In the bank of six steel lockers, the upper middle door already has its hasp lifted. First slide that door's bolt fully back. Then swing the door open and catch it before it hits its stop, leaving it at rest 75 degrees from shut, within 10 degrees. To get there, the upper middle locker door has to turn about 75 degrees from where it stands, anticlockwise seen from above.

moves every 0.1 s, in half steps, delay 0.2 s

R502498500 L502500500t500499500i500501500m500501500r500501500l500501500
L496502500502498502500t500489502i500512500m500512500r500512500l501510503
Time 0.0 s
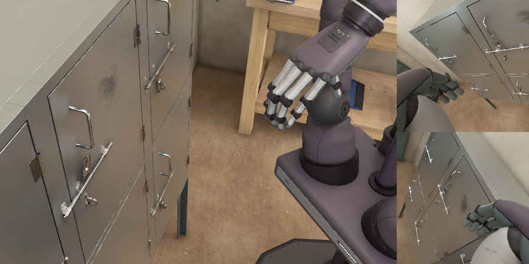C543 R530612476500600500412500453114t515476637i521609641m504609641r487610636l472611618e595625533 L551627405500600500588500547114t515524637i521391641m504391641r487390636l472389618e650623395

L488506497504496504500t500488502l501512502
L469516492507490509500t500484501i500511500m500512500r500512500l500514501
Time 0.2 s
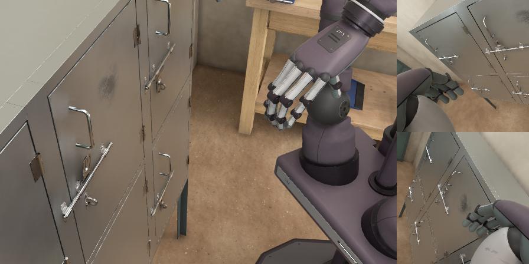C543 R530612476500600500412500453114t515476637i521609641m504609641r487610636l472611618e595625533 L551627405500600500588500547114t515523638i521392641m504392640r487391636l472391619e650623395

L449526490511484513500t500486500i500512500m500512500r500512500l500511500
L425538485514478520500t500488500i500512500m500512500r500512500l500511500
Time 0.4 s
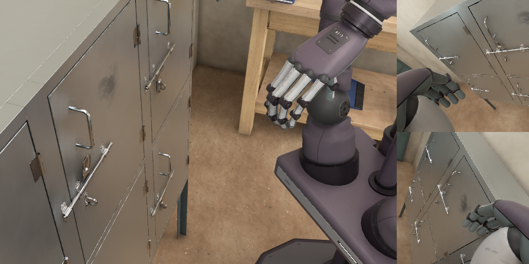C543 R530612476500600500412500453114t515476637i521609641m504609641r487610636l472611618e595625533 L550627405499600501588501548096t515513639i521402641m504402640r487401636l473401621e650623395

L410546482517474524500t500488500i500512500m500512500r500512500l500512500
L402552479519470526500t500489500i500512500m500512500r500512500l500511500
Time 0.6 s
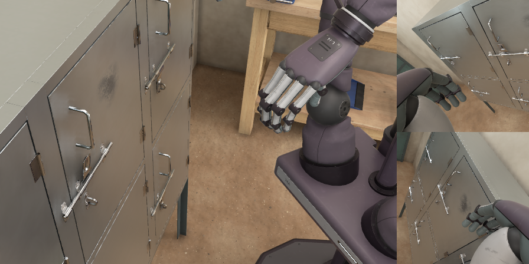C543 R531612476500600500412500453114t515476637i521609641m504609641r487610636l472611618e595625533 L545630404494600504585502553078t515503639i521410641m504410641r488409636l473409621e649623395

L398554480521470529500t500490500i500512500m500512500r500512500l500511500
L398556480521468529500i500512500m500512500r500512500l500512500
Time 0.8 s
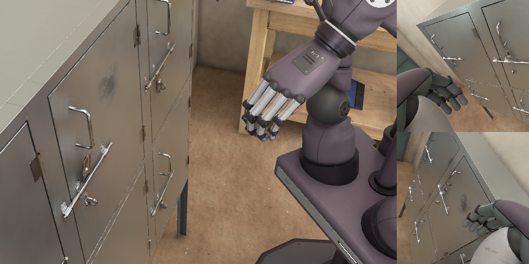C543 R530612476500600500412500453114t515476637i521609641m504609641r487610636l472611618e595625533 L536634402487599509580505559064t515496640i521417641m504417641r488417636l473417621e648623395

L397554482521468529500t500496500i500512500m500512500r500512500l500510500
R502500500 L397556482521468529500t500496500i500505500m500505500r500505500l500505500
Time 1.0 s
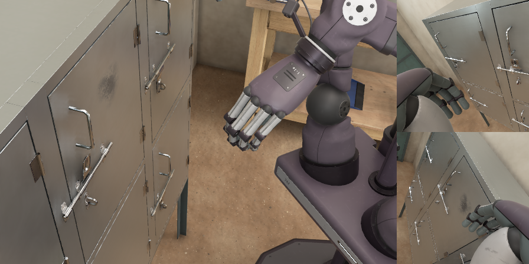C543 R530612476500600500412500453114t515476637i521609641m504609641r487610636l472611618e595625533 L527638401478597513574508567049t515490640i521426641m504426641r488425636l473424621e646623395

L397556482521468529500t500495500i500504500m500504500r500504500l500502500
L397556482521468529500t500504500i500501500m500501500l500501500
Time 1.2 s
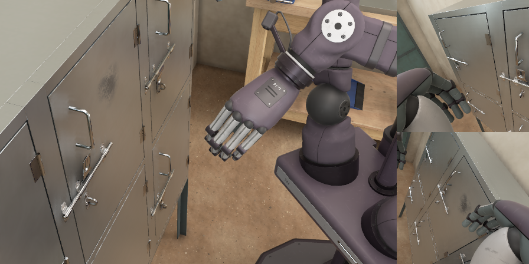C543 R530612476500600500412500453114t515476637i521609641m504609641r487610636l472611618e595625533 L518643400469594516566509574039t515487640i521433641m504433641r487433636l473431621e643623395

L397556482521468529500t500493499i500507498m500505499
L397556484519470530500t500496500i500501500m500501500
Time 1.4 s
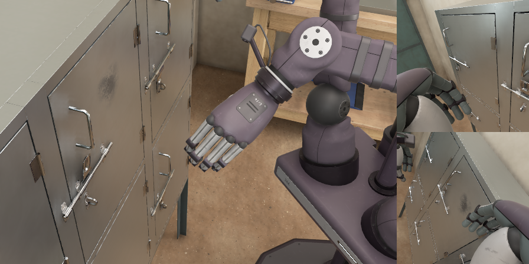C543 R530612476500600500412500453114t515476637i521609641m504609641r487610636l472611618e595625534 L508648398460590519558509581035t515485640i521434641m504434641r488434636l473431621e639623395

L397556484519470530500t501488499i500505499m500502499
L397556484521468531500t500501500i500498500m500499500
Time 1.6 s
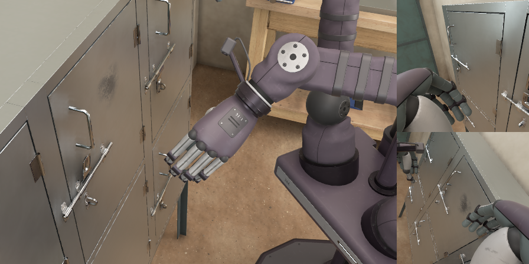C543 R530612476500600500412500453114t515476637i521609641m504609641r487610636l472611618e595625534 L499652397451585520550508586031t515483639i521438640m504437640r488435636l473432621e633623395

L397556484521468529500t500501500i500498500m500499500
L407552487519470526500
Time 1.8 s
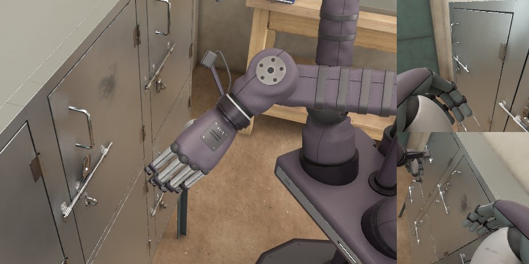C543 R530612476500600500412500453114t515476637i521609641m504609641r487610636l472611618e595625534 L489657395443579520541508591025t516478639i521439640m504437640r488435636l473432621e628624396

L421544491517476524500
L441530491512480517500
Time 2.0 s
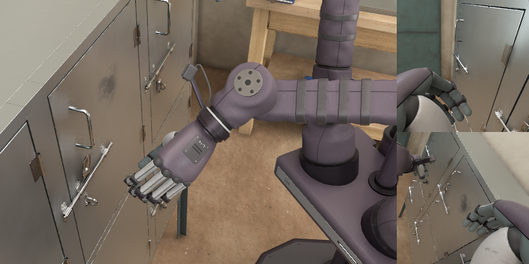C543 R530612476500600500412500453114t515476637i521609641m504609641r487610636l472611618e595625534 L480662394435573519532505595029t515480639i521437640m504436640r488435636l473432621e621625397

L460520493509486513500
L478510497
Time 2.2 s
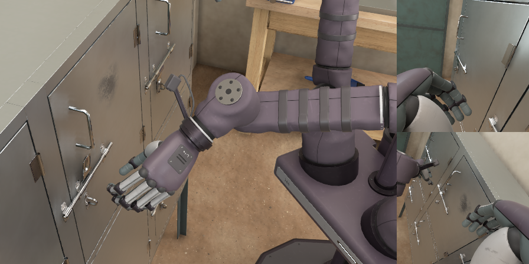C543 R530612476500600500412500453114t515476637i521609641m504609641r487610636l472611618e595625534 L472665393429568517525502597029t515480639i521436640m504436640r488435636l473432621e614627399

hold
hold
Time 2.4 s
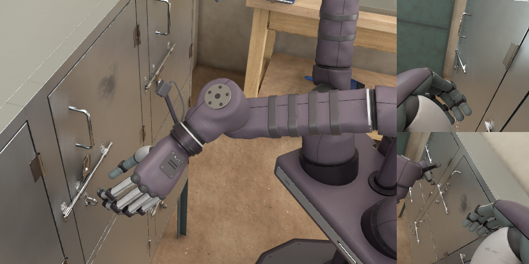C543 R530612476500600500412500453114t515476637i521609641m504609641r487610636l472611618e595625534 L469667392426565516521500598030t515480639i521436640m504436640r488435636l473432621e610628400

hold
hold
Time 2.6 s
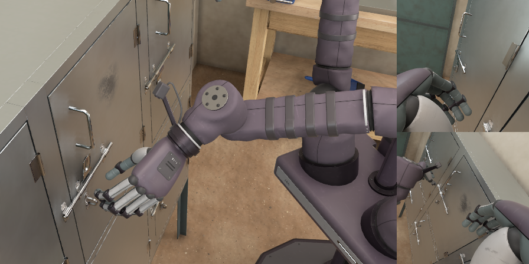C543 R530612476500600500412500453114t515476637i521609641m504609641r487610636l472611618e595625534 L468667392425565516521500598030t515480639i521436640m504436640r488435636l473432621e609629400

hold
L504496498
L506496499
hold
L506496501
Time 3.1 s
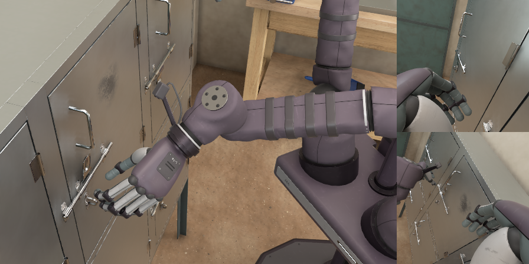C543 R530612476500600500412500453114t515476637i521609641m504609641r487610636l472611618e595625534 L468667392425565516521500598030t515480639i521436640m504436640r488435636l473432621e609629400

hold
hold
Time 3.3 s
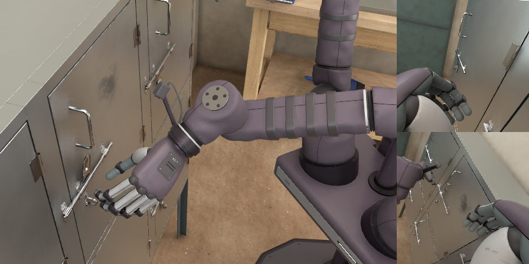C543 R530612476500600500412500453114t515476637i521609641m504609641r487610636l472611618e595625534 L468667392425565516521500598030t515480639i521436640m504436640r488435636l473432621e609629400

hold
L500500500
L484504500
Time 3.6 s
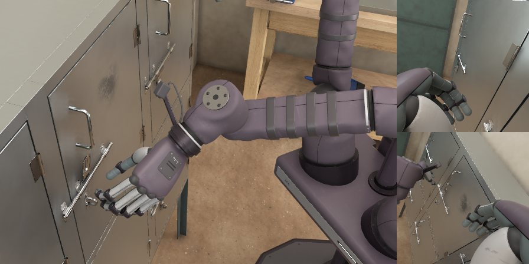C543 R530612476500600500412500453114t515476637i521609641m504609641r487610636l472611618e595625534 L468667392425565516521500598030t515480639i521436640m504436640r488435636l473432621e609628400

L464510502
L441516507
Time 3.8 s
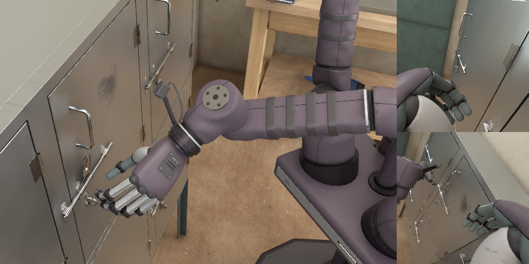C543 R530612476500600500412500453114t515476637i521609641m504609641r487610636l472611618e595625534 L468667392425565516521500598030t515480639i521436640m504436640r488435636l473432621e609628400

L430520510
L436518515
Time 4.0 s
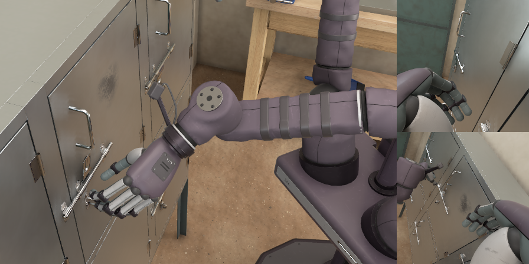C543 R530612476500600500412500453114t515476637i521609641m504609641r487610636l472611618e595625534 L464668392425565516521500598030t515480639i521436640m504436640r488435636l473432621e607630401

L450514516
L472506519
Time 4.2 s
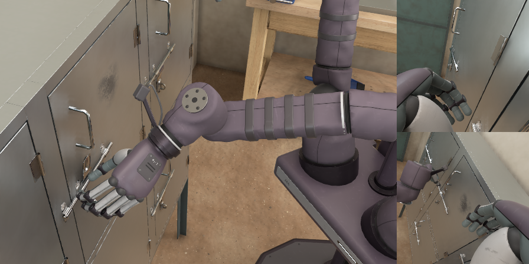C543 R530612476500600500412500453114t515476637i521609641m504609641r487610636l472611618e595625534 L458670394426565516521500598030t515480639i521436640m504436640r488435636l473432621e601632402

L490500521
L505498529
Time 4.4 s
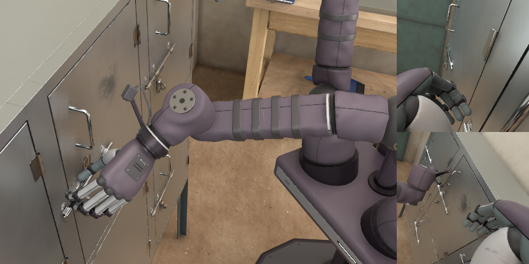C543 R530612476500600500412500453114t515476637i521609641m504609641r487610636l472611618e595625534 L453672395426565516521500598030t515480639i521436640m504436640r488435636l473432621e596635404

L512496536
L516498550t500503501
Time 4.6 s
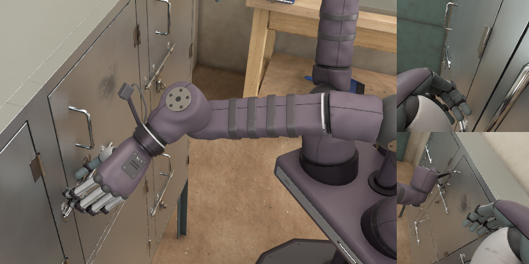C543 R530612476500600500412500453114t515476637i521609641m504609641r487610636l472611618e595625534 L452672397425565515521500598028t515479639i521436640m504436640r488435636l473432621e594636405

L519498563t500507501
L518498571t501511502
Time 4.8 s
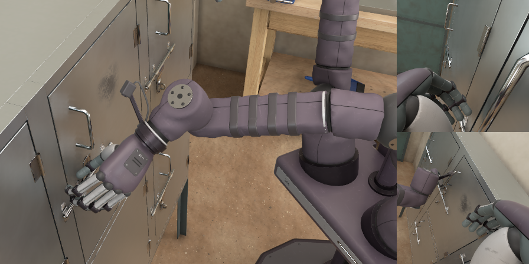C543 R530612475500600500412500453114t515476637i521609641m504609641r487610636l472611618e595625534 L454672398425565515520500598023t514474638i521436640m504436640r488435636l473432621e594636406

L519496579t501519503
R504498504 L521494579t501525504
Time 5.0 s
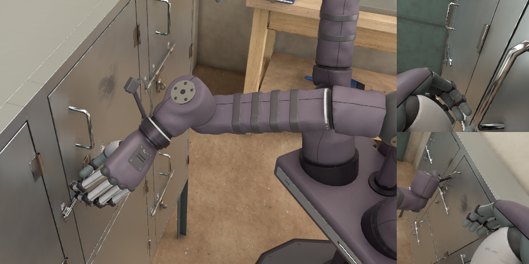C543 R530612475500600500412500453114t515476637i521609641m504609641r487610636l472611618e595625534 L455672401425565514519500598014t515465636i521436640m504436640r488435636l473432621e595635407

R504498504 L518494575t501529504
L513494560t501532504
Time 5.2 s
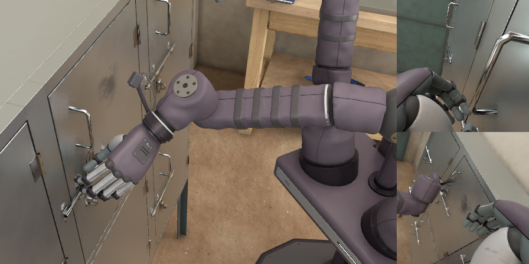C543 R530612475500600500412500453114t515476637i521609641m504609641r487610636l472611618e595625534 L456672406425565514519500598013t515464636i521436640m504436640r488435636l473432621e596634408

L510494550t501533504
L506496539t502533503
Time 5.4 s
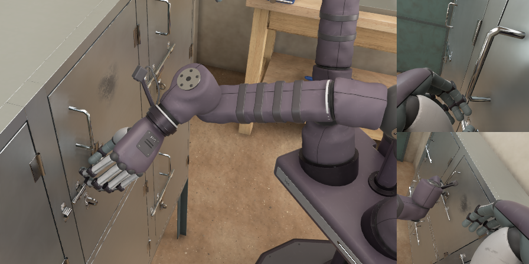C543 R530612475500600500412500453114t515476637i521609641m504609641r487610636l472611618e595625534 L458672410425565514519501598016t515467637i521436640m504436640r488435636l473432621e597633410

R502500502 Lt502534502
Lt502536502
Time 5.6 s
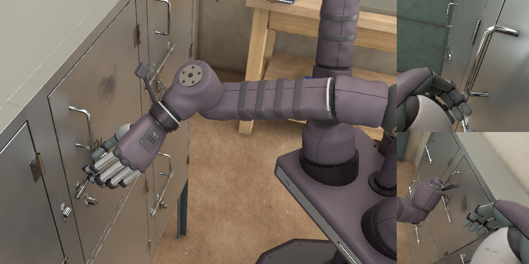C543 R530612475500600500412500453114t515476637i521609641m504609641r487610636l472611618e595625534 L458672411425565514519501598019t515470638i521436640m504436640r488435636l473432621e597633411

Lt502536501
Lt502534501
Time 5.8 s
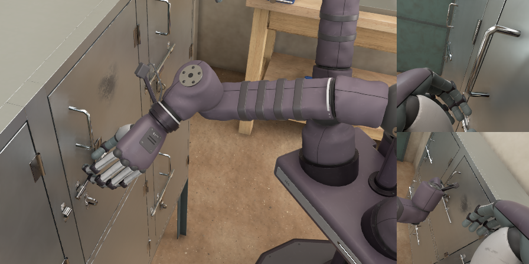C543 R530612475500600500412500453114t515476637i521609641m504609641r487610636l472611618e595625534 L458672411425565514518501598021t515472638i521436640m504436640r488435636l473432621e598633411

Lt503532500
Lt503530501
Lt504528501
Lt504526501
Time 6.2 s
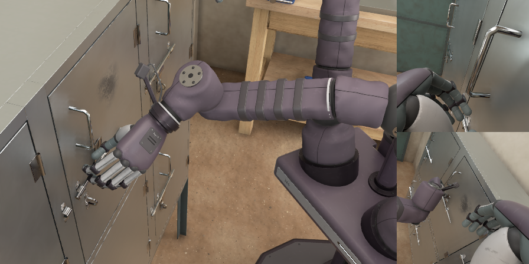C543 R530612475500600500412500453114t515476637i521609641m504609641r487610636l472611618e595625534 L458672411425565513518501598021t515472638i521436640m504436640r488435636l473432621e598633411

L499494530t504525501
L494494513502504502500t505523501
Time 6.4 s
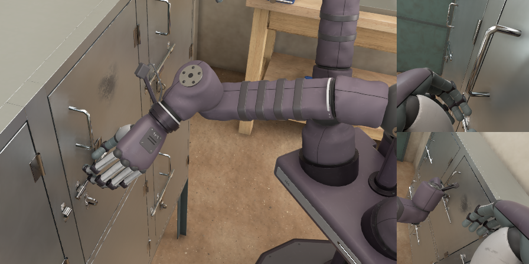C543 R530612475500600500412500453114t515476637i521609641m504609641r487610636l472611618e595625534 L458672411425565514518501598020t516471637i521436640m504436640r488435636l473432621e598633411

L489494495t505522501
L485494476t506520501
